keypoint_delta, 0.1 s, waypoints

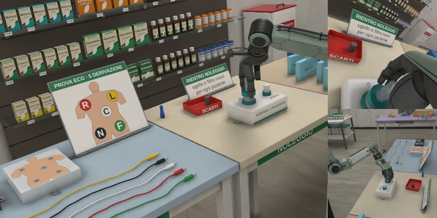R 252 481 1309, -1 100 0, 1 0 100, 57, tips 19 18 148, 31 94 150, 8 94 150, -14 49 80. Base. Camera 1452, -5 37 93, 99 12 0

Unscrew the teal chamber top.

R498500500486501497519501502t500500500i500500500m500500500r500500500 B500500500
